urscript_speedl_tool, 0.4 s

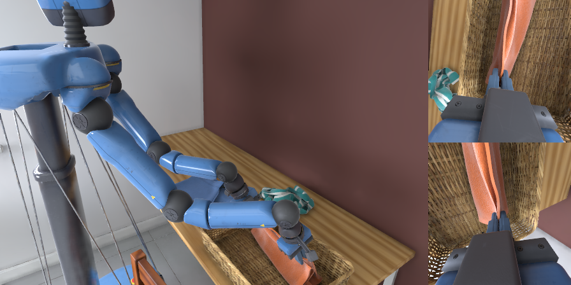R 270 695 703, 35 91 22, 78 -41 48, 6. L 164 691 878, 54 83 -17, -78 41 -47, 9. Base. Camera 805, 0 39 92, 100 0 0

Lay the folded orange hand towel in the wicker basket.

speedl(in_tool([0.001, -0.088, 0.023, 0.14, 0.00, 0.00]), a=5) # right
rq_move(244) # right
speedl(in_tool([-0.010, 0.089, 0.021, -0.12, -0.03, -0.06]), a=5) # left
rq_move(242) # left
set_base([0.000, 0.000, 0.000])
